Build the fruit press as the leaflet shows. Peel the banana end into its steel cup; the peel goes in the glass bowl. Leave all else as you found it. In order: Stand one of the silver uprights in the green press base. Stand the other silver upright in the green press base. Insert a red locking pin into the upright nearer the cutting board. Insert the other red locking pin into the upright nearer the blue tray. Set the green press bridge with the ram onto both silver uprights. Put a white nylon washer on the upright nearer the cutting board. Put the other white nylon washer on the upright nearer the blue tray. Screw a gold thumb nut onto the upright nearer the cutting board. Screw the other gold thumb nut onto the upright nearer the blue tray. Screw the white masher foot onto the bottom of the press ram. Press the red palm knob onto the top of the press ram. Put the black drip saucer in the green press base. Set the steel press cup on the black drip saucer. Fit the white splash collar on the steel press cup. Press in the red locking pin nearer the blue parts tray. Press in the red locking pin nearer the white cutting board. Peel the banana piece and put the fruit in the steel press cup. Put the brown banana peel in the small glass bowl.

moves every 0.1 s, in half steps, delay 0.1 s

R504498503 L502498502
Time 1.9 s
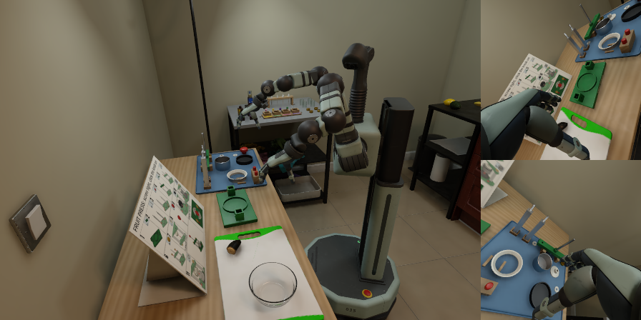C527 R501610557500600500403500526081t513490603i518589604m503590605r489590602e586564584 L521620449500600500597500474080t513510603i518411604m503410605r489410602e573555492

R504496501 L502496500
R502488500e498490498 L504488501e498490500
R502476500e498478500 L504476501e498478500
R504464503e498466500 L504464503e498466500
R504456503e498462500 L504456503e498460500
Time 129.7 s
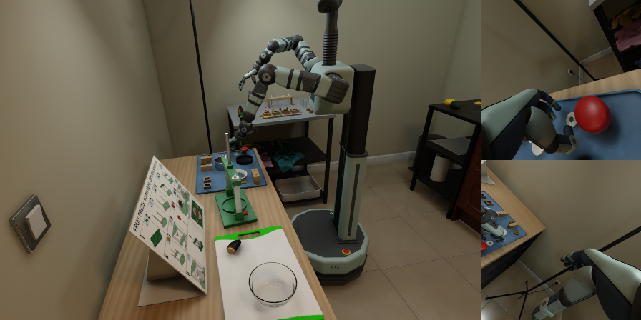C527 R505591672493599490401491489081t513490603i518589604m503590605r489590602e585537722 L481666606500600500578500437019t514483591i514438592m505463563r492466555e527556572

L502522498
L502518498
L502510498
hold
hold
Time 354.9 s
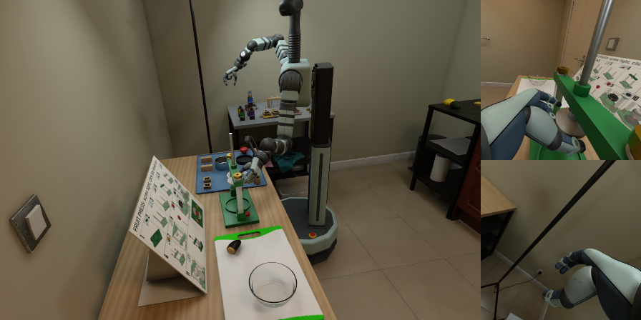C527 R475592724492599491400492499040t512513604i520566605m506566605r492534555e560535765 L488636481415551487487504599046t513501604i512421605m505463561r491466554e548643573

L504506488503562519500r500500501
L504504488504564525500
L502500490506556525500e545434402
L499500492507548523500e547424406
L501502494507538517500e535422418
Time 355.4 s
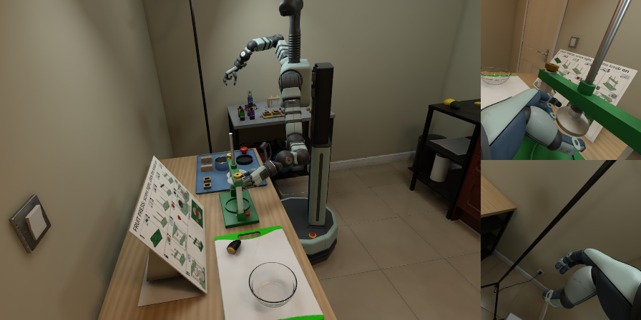C527 R475592724492599491400492499040t512513604i520566605m506566605r492534555e560535765 L487637480412536529532503595046t513501604i512421605m505463562r491466555e559629548

L502500498505520509500
hold
hold
hold
L501498504t500497500i500503500
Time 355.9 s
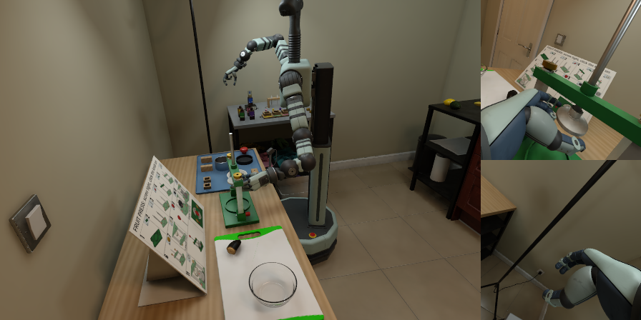C527 R475592724492599491400492499040t512513604i520566605m506566605r492534555e560535765 L487637480414530542544503590046t513501604i512421605m505463562r491466555e561623542

L499496504t500495500i500505500
L499496504t500495500i500505500
L501496504500498500500t500495500i500505500
L504498503500494500500t500495500i500505500
L504498503499490496500i500501500
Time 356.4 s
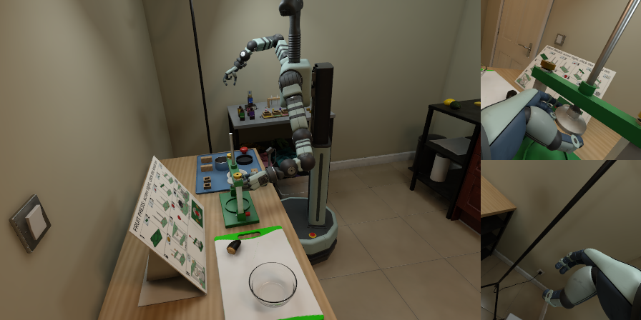C527 R475592724492599491400492499040t512513604i520566605m506566605r492534555e560535765 L487637480414531541543502590038t513495604i512426605m505463562r491466555e561625544

L503496507496476487500t500498500i500503500e484550552
L502494510493458481500t500491500i501510500m500500498r500500499e463572583
L502494512493444477500t501485499i502517499m500500497r500500497e456572601
L502492512496436473500t501483499i501518499e458560603
L500492512499436478500t501481498i501518498m500500497e457548599
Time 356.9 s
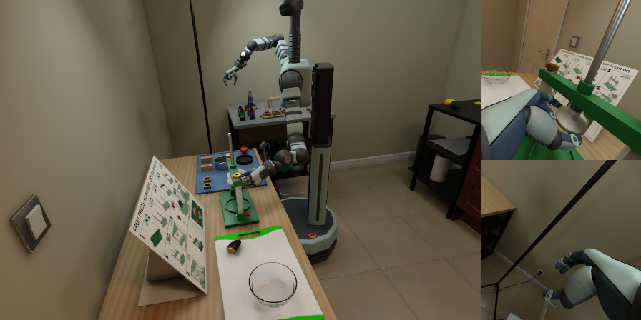C527 R475592724492599491400492499040t512513604i520566605m506566605r492534555e560535765 L487636481412547504506503600035t513494604i513430605m505463560r491466553e553639563

L500494512500442490500t501480498m500500497r500500498e447536597
L500496510500450500500t502480498r500500498e443524593
L499498508497452508500m500500497r500500498e445512583
L499498508494450515500e435504579
L500500510491448519500m500500498r500499498e426494574
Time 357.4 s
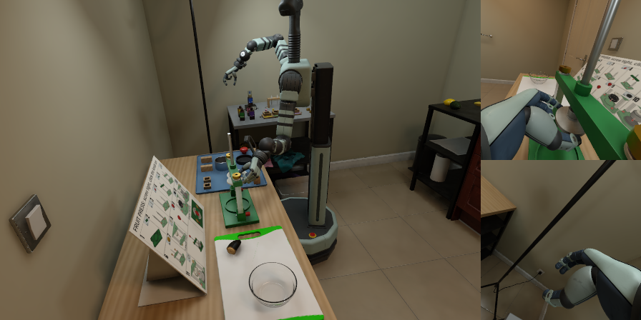C527 R475592724492599491400492499040t512513604i520566605m506566605r492534555e560535765 L487636482418547468465502594034t511493604i512430605m505463556r491466550e539645586

L501502508492454515500t504480498m500500498e437488555
L502498498501508496500e512502490
Lt504481498m500499498r500499498
hold
hold
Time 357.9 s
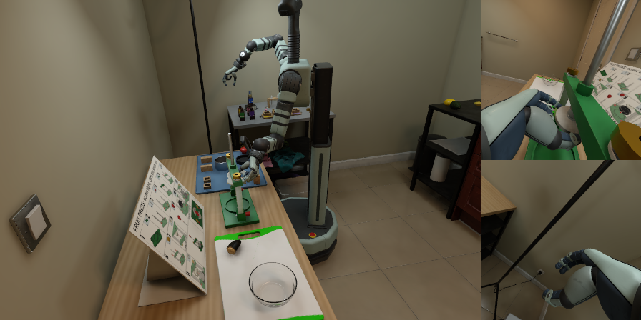C527 R475592724492599491400492499040t512513604i520566605m506566605r492534555e561535765 L487636483420543460456502590034t512493605i512429605m505463553r491464548e536645589

hold
L498498500500502500500t502486499i501513499
L500498498t501495500i501505500
Lt500501500i500500501
L504498499500504500500i500499500
